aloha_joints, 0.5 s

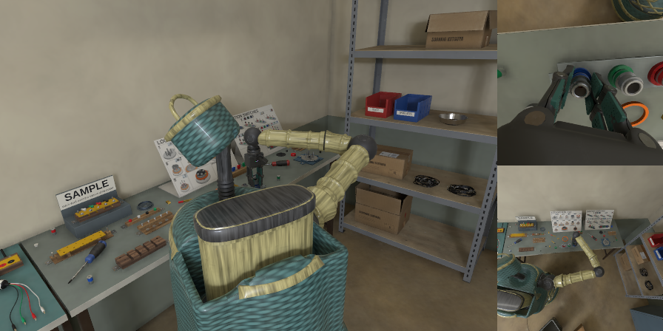R joints 121 67 69 116 104 91 47, 629 -360 46, 0 0 -100, 0 100 0, 30. Torso joints 401. Base. Camera -663 253 735, 84 -38 -39, -43 -90 -6
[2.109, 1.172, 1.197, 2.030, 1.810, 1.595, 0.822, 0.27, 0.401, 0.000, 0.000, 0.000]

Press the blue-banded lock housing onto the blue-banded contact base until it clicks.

[2.109, 1.173, 1.197, 2.030, 1.811, 1.594, 0.822, 0.38, 0.401, 0.000, 0.000, 0.000]
